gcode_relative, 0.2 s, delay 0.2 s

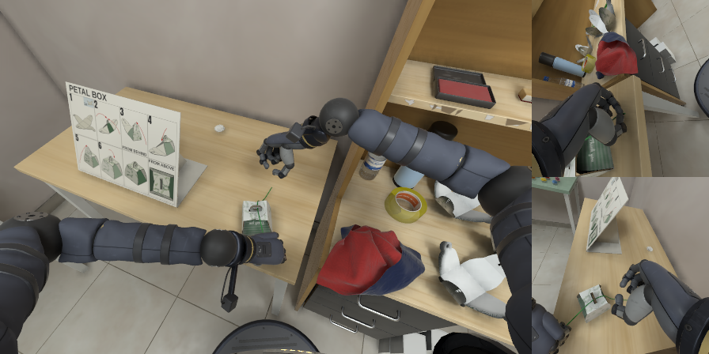R 502 -35 187, -27 25 -93, 76 65 -5, 6, tips 17 32 106, 18 62 107, 6 43 74, -10 41 66, -22 39 60. L 345 -23 9, 28 0 -96, -1 100 0, 0, tips 17 -40 107, 19 -51 108, 7 -45 65, -10 -42 58, -22 -41 53. Base. Head -3 52. Camera 125 -4 651, 62 -3 -79, -5 -100 0

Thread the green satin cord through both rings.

T1 G91 G1 X0.0 Y0.0 Z0.0 A0.0 B0.0 C0.0 S6.5
T2 G91 G1 X-0.3 Y-0.1 Z-0.2 A0.1 B0.1 C-0.1 S0.0
